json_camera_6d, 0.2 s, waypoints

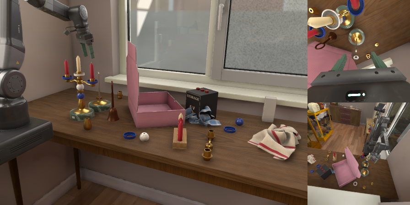R -361 -263 1423, 14 90 42, -63 -25 73, 76. Base. Camera 1373, 2 -95 -31
{"arm": {"position": [-0.361, -0.263, 1.423], "rotation": [-0.763, 0.366, -0.532, -0.632, -0.250, 0.734], "gripper": 0.076}, "base": [0.000, 0.000, 0.000]}

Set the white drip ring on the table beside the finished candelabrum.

{"arm": {"position": [-0.308, -0.217, 1.481], "rotation": [-0.867, 0.412, -0.280, -0.416, -0.288, 0.862], "gripper": 0.076}, "base": [0.001, 0.000, 0.000]}
